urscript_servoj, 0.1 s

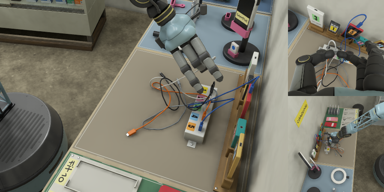R joints -14 47 -12 93 -13 -2 93, 971 69 157, 69 -3 -72, 23 -94 26, 5, tips 0 -16 159, 30 95 176, 0 12 160, -30 96 176. Torso joints 522. Camera 1022 -598 721, -23 64 -73, 94 33 -1
servoj([-0.2518, 0.8145, -0.2088, 1.6230, -0.2253, -0.0360, 1.6212])
rq_move(247)
set_thumb([0.000, -0.016, 0.159])
set_index([0.030, 0.095, 0.176])
set_middle([0.000, 0.012, 0.160])
set_ring([-0.030, 0.096, 0.176])
set_torso([0.522])

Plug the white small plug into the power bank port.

servoj([-0.3505, 0.8757, -0.3048, 1.5670, -0.1534, -0.1526, 1.7081])
rq_move(255)
set_thumb([0.000, 0.006, 0.143])
set_index([0.030, 0.096, 0.176])
set_middle([0.000, -0.020, 0.135])
